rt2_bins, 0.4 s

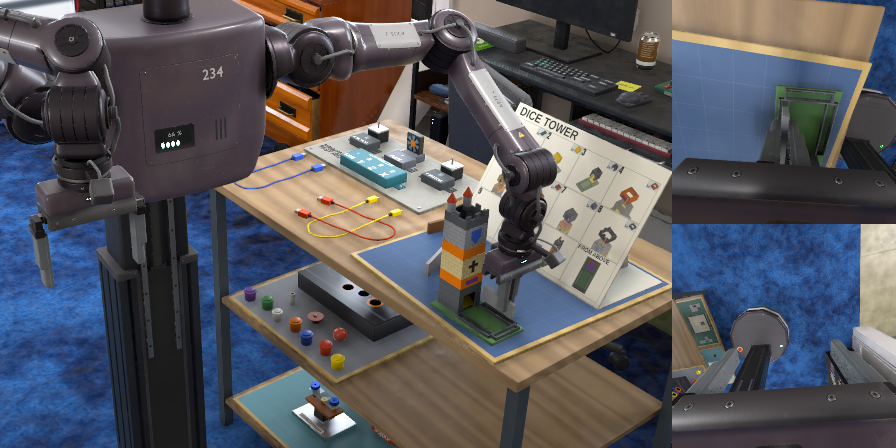R 367 -248 1211, 0 0 -100, 0 -100 0, 110. L 302 547 857, -6 -1 -100, 9 -100 0, 7. Base. Camera 1440 -571 1861, -74 48 -48, 53 85 2

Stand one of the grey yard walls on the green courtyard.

0 128 128 128 128 128 128 0 129 130 120 128 128 128 239 128 128 128
